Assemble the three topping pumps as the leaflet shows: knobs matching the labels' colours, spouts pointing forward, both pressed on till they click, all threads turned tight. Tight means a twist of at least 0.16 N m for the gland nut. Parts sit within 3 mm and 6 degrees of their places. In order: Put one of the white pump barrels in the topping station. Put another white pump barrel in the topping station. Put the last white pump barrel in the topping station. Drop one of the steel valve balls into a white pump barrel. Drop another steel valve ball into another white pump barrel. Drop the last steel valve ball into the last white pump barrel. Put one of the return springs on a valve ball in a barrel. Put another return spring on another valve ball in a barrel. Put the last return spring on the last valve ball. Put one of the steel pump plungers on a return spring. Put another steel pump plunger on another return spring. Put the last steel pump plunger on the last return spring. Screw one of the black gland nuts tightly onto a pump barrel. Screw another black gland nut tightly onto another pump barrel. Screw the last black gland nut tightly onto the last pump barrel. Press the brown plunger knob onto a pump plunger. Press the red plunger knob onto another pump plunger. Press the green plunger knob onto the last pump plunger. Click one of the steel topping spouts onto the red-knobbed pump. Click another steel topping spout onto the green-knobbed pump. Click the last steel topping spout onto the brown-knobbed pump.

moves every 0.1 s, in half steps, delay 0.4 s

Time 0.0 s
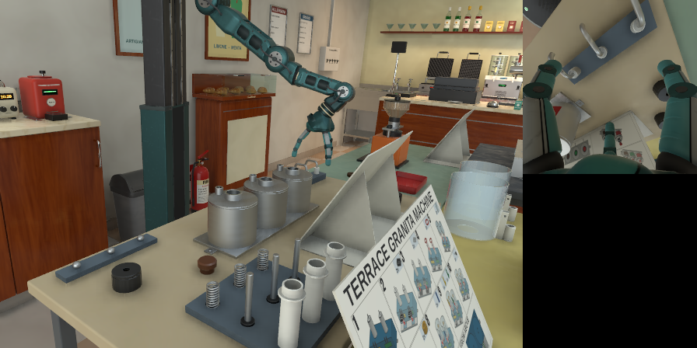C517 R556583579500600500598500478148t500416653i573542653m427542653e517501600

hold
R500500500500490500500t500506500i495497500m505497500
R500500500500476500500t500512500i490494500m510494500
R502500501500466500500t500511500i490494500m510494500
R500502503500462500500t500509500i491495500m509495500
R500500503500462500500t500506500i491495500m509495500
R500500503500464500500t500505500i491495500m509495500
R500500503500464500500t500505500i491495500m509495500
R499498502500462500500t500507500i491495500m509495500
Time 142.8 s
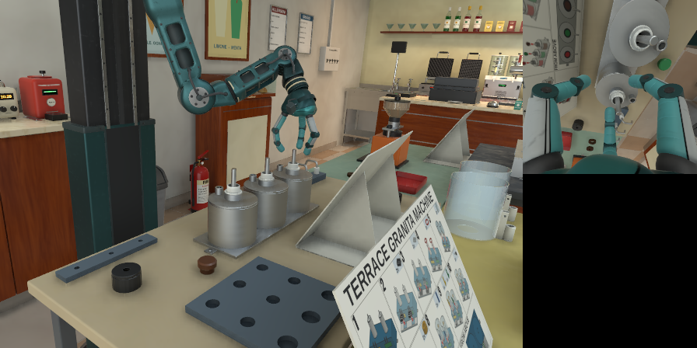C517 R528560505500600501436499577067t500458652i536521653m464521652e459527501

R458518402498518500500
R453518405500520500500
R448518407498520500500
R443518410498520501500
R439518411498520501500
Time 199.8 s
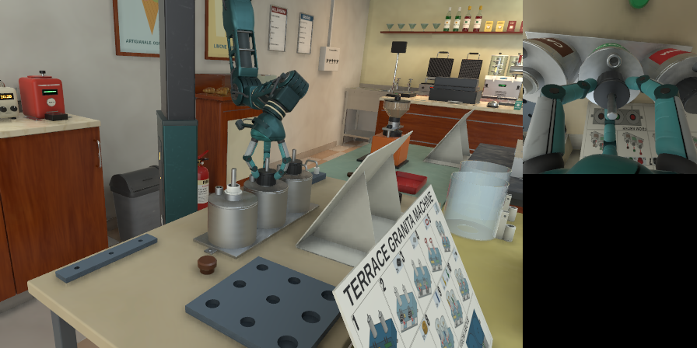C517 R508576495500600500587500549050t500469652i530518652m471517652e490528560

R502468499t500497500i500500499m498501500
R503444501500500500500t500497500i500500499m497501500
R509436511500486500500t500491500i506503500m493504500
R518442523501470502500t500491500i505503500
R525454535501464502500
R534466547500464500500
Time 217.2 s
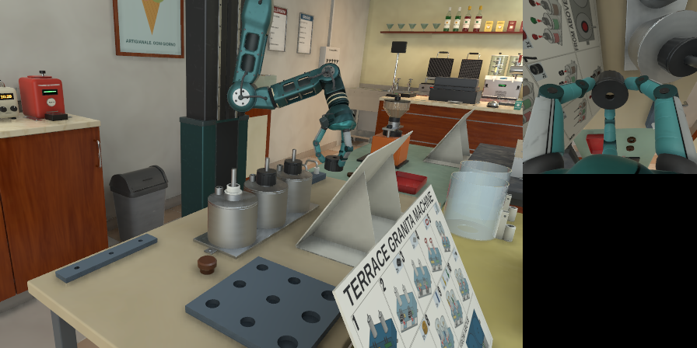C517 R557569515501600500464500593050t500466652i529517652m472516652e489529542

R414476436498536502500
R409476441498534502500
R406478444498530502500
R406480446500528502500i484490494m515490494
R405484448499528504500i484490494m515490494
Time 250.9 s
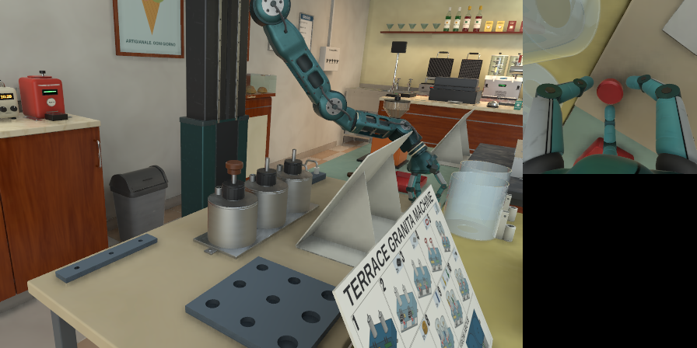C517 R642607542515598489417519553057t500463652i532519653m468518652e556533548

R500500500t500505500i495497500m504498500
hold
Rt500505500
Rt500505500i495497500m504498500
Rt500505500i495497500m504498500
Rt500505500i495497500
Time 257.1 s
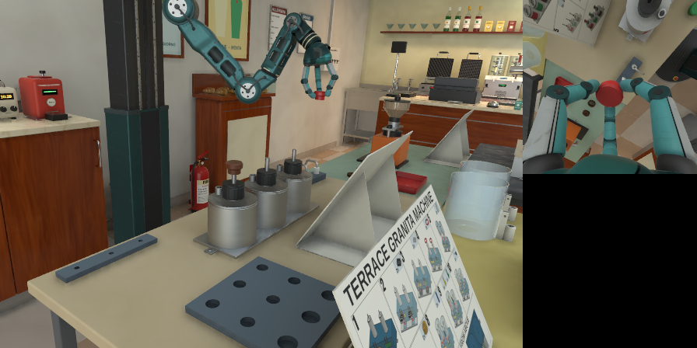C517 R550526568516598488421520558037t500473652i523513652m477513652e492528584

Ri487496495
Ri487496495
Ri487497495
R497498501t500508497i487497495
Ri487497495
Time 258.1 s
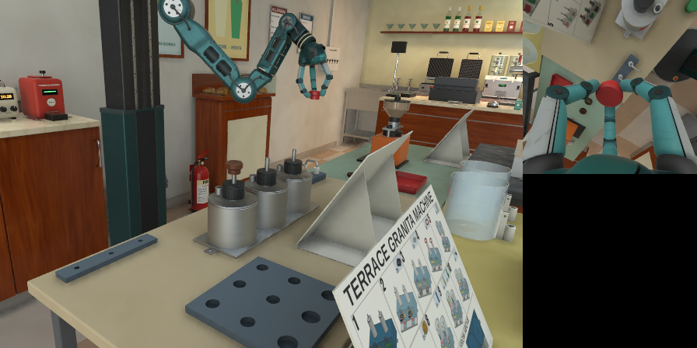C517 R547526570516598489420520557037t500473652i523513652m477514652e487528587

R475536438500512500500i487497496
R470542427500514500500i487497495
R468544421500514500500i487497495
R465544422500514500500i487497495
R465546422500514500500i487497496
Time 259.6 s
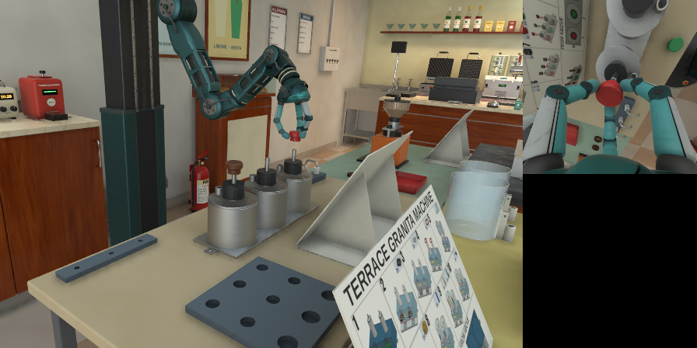C517 R529555526512598486440519578037t500473652i523513652m477513652e465541570

R500500500i487497495
Rt499510496i485496494m513492494
R500504500t499516494i478493491m519489491
R500508500t499517493i476492489m520488490
R500510500t499517493i476492489
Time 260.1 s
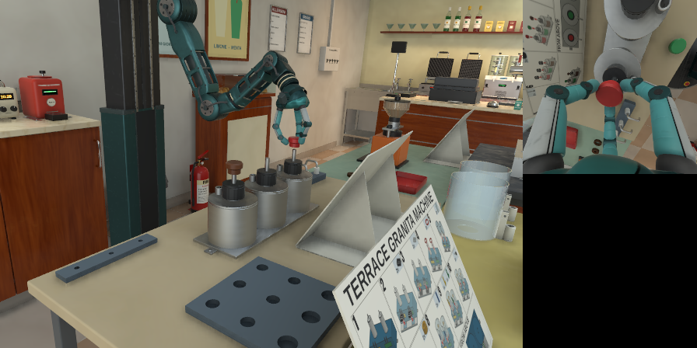C517 R529558526512598485440519578037t500473652i523513652m477513652e462542571

R498510499t499517493i476492489
R498510499t499517493i477492489m521488489
R500510500t499517493i477492489
Rt499517493i477493489
R500502500t499517493i477493489
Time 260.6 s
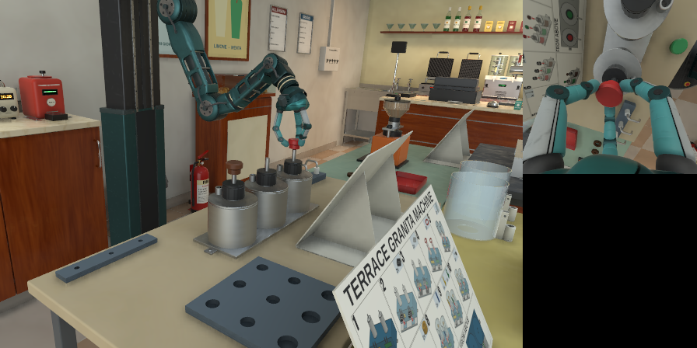C517 R529560526512598485440519578036t500474652i522513652m477513652e462543571

Rt499517493i477493490
Rt499517493i477493490
Rt499517493i477493490
R500506500t499517493i477493490
R500512500t499517493i477493490
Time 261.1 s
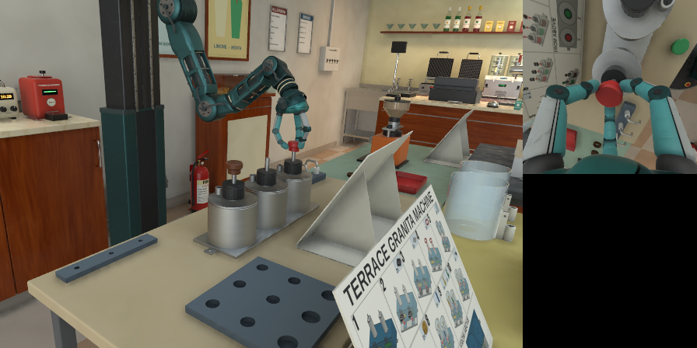C517 R529562525512598485440519578036t500474652i522513652m477513652e461543572

R500516500t499517493i477493490
R498518499t499517493i477493490
R497520501t499519492i475491488m523486488
R497524501t499521491i472490486m526485486
Rt499524489i471489484m528483484
Rt499524489i472489485m527484484
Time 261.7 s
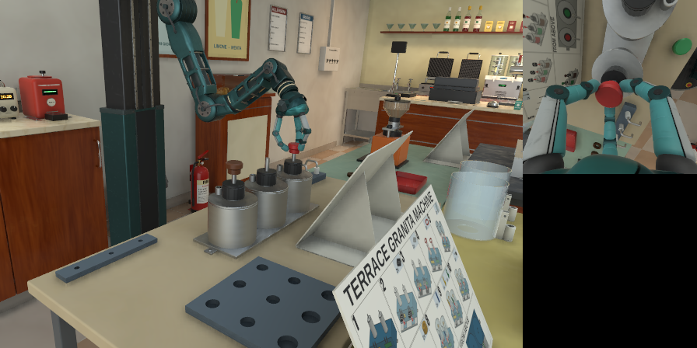C517 R529563525513598485440520578035t500474652i522513652m477513651e460544572

R500496500t499523489i477492488m524485486
R499484502t499522489i477492488m524485486
R500482500t499520490i478493489m521487488
Rt499515493i484497493m516489491
Rt499515493i484497493m516489491
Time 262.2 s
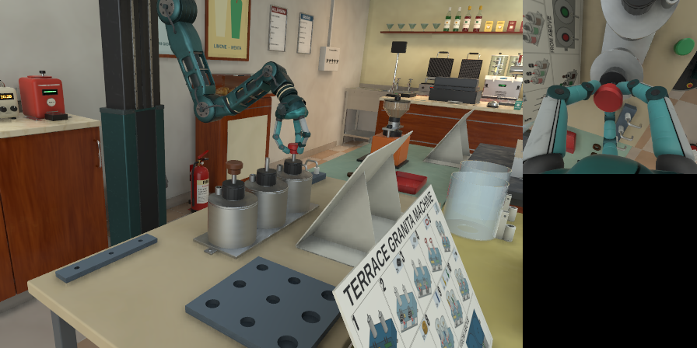C517 R529566525513598485440519578028t500475652i517510650m481511650e459544573

Rt499515493i484496493m516489491
Rt499513495i487496495m513491493
R500498500t500505498i495499498m505496498
R500496500t500499500i501500500m499500500
Rt500499500
R500494500t500499500i501501500m499501500
R500476500t500498500i502501500m499501500
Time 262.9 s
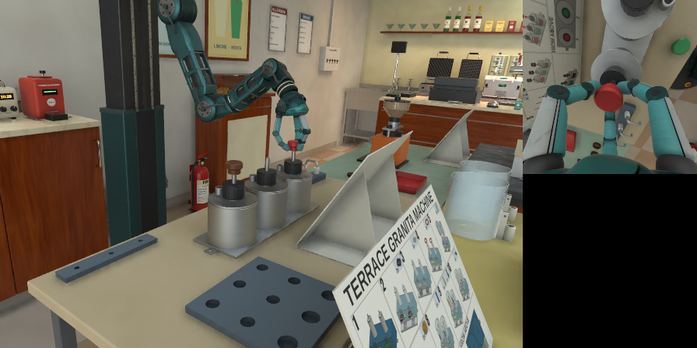C517 R529563526512598485440519578029t500475651i518510650m480511650e460544572

R496456503t500495500i506503500m496502500
R467462517501504503500t500489500i512507501m490506501
R432484533504510504500t500491500i513508501m488507501
R408510537506512505500i509505501m491505501
R395526531508512506500i503502501m497502501
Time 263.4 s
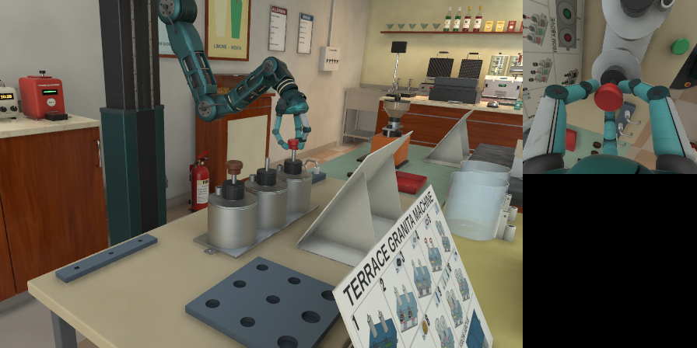C517 R529561525512598485440519578034t500472652i520512651m478513651e461543572

R395536517508510506500t500505499
R401544502508510506500t500502500
R411558487506510505500
R424572478506512505500
R438586476507512504500
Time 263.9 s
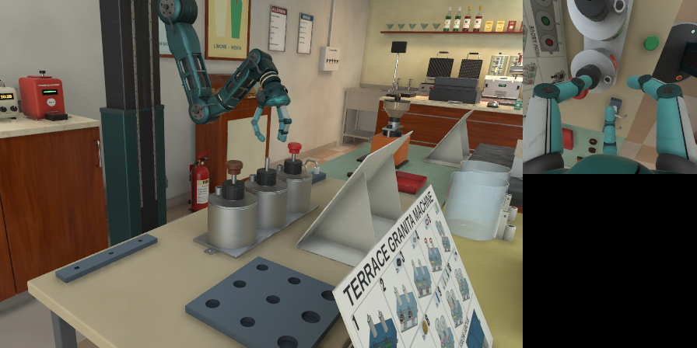C517 R511559532508599488446515583061t500461652i533519652m466519652e452547576

R455594478507510504500
R470598483507510504500
R481596488505510503500
R490584493504508502500
R496564496503506504500
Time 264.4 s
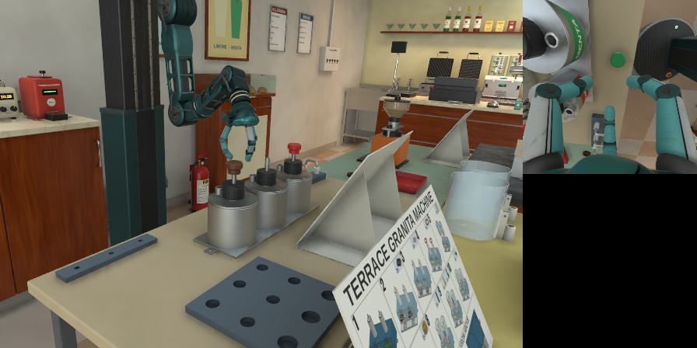C517 R488576529504600494454507589058t500463652i532519653m467519653e433551584

R498536499501504503500
R500512500500502500500
hold
hold
R502520501
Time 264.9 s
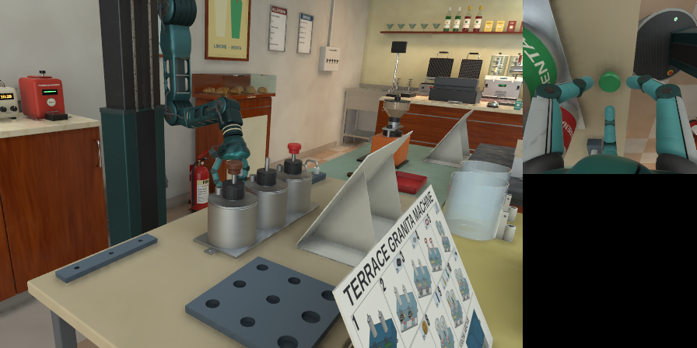C517 R483599526500600500461500592058t500463652i532519653m467519653e429551587

R503540504
R503538504
R502524501
R500510500
hold
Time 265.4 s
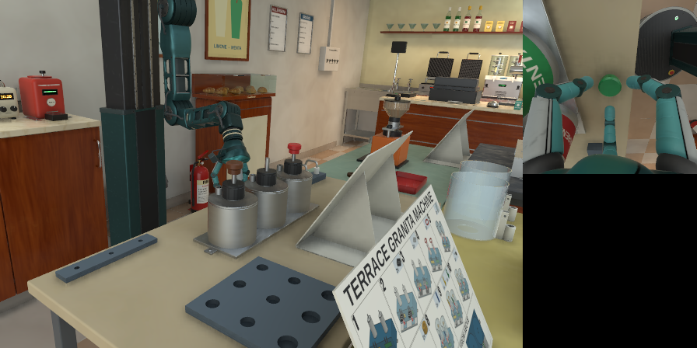C517 R484602526500600500462500592058t500463652i532519653m467519653e429551587

hold
Rt500504501i495497500m505497500
hold
Rt500505500m505497500
Rt500506500i495497500m505497500
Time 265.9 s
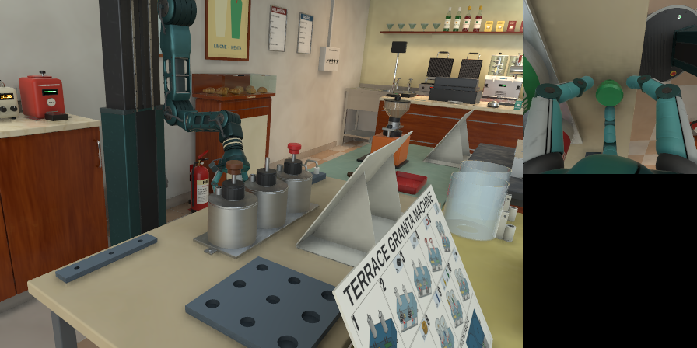C517 R484608526500600500462500592058t500463652i532519653m467519653e428551587

Rt500506500i495497500m505497500
Rt500506500i495497500m505497500
Rt500506500i495497500m505497500
Rt500502499i498499499m502499499
Rt500506497i493496496m508495496
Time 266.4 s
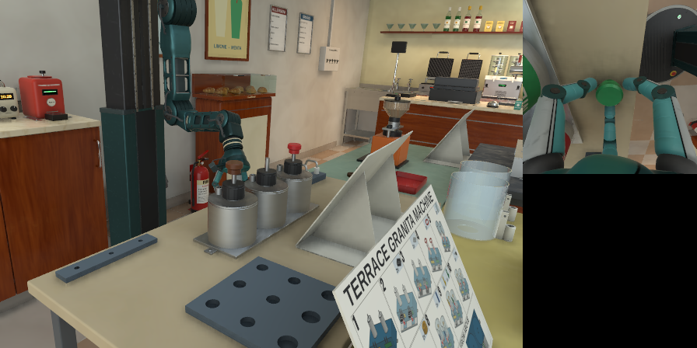C517 R484608526500600500462500592044t500470653i526515653m474515653e428551587

Rt500511495i487492493m514492493
Rt500513495i484491493m516491493
hold
R500492500
R500478500
R501456498
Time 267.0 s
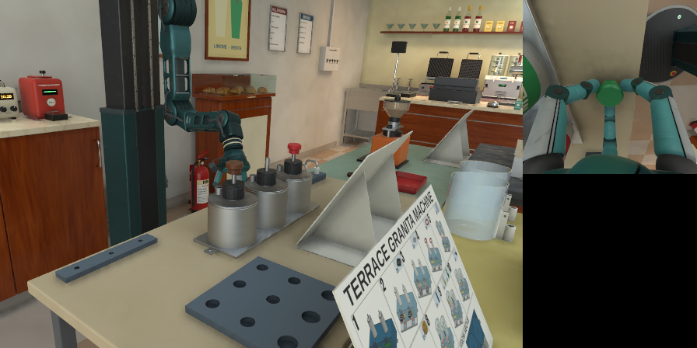C517 R484608526500600500462500592037t500473652i523513652m477513652e428551587

R502430496500502500500
R504412493500504500500
R507404490
R512404486502504501500
R518406478
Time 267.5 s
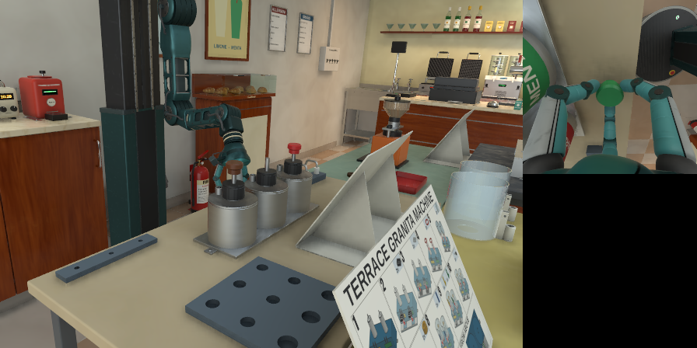C517 R484601526500600500462500592036t500474652i523513652m477513652e429551587

R525410468499504502500
R532416458499504502500
R541426449
R548438439502502501500
R552450432502504501500
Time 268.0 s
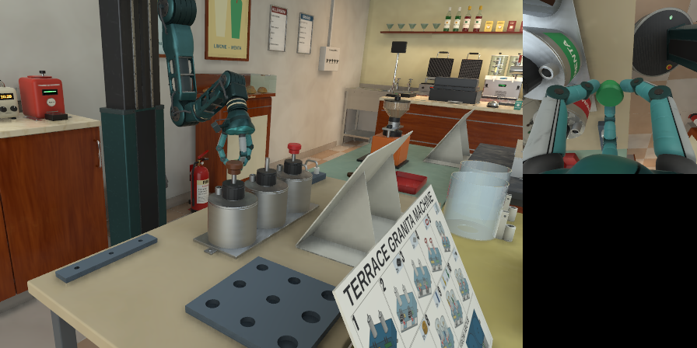C517 R487575522501600500465500594036t500474652i523513652m477513652e437550580

R555458429500504500500
R554468433498504499500
R546482438
R532500458498502499500
R516516481
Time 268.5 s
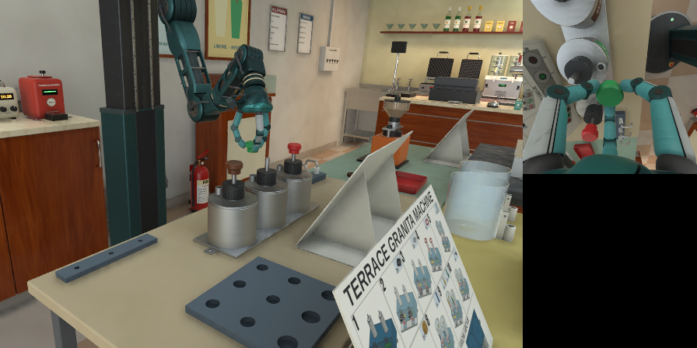C517 R499558507500600501468499595036t500474652i523513652m477513652e455543561

R504518497
hold
R499502502
hold
hold
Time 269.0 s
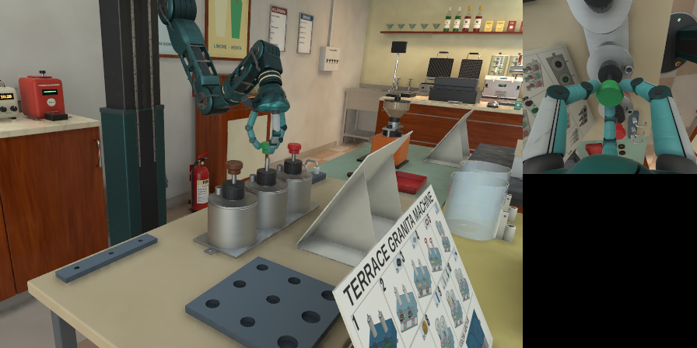C517 R508557495500600500470500595036t500474652i523513652m477513652e464535551

hold
Rt500515494i482490492m519490491
R500504500t500522490i473485485m527485484
R500508500t500523489i472484484m529484483
R500512500t500523489i472484483m529484483
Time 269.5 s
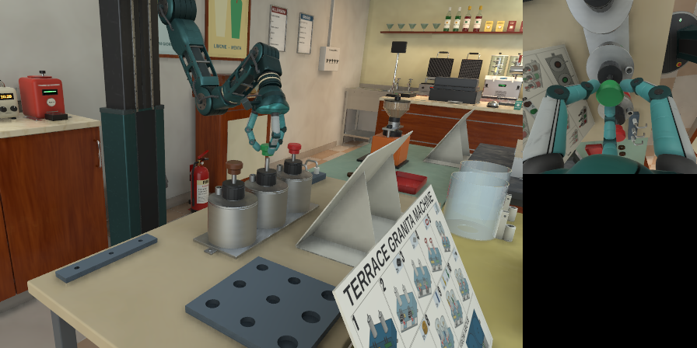C517 R508558495500600500470500595036t500474652i523513652m477513652e463535552

R500512500
R500510500i472484483m529484483
R499510502
hold
hold
hold
